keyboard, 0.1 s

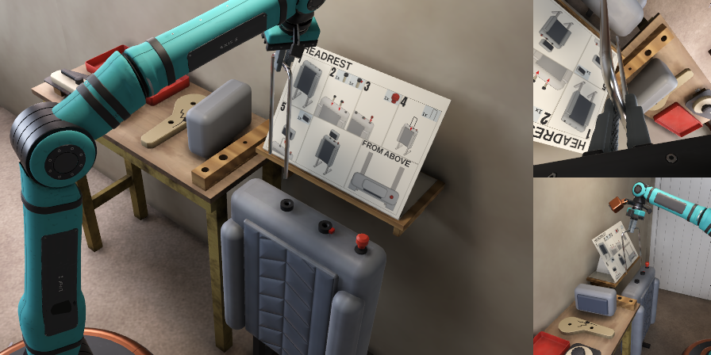R 44 686 1193, -15 94 30, -95 -5 -30, 10. Camera 1864, 1 65 76, 100 -1 0

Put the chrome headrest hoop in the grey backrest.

> d13 f8 s19 i1 q5 x10
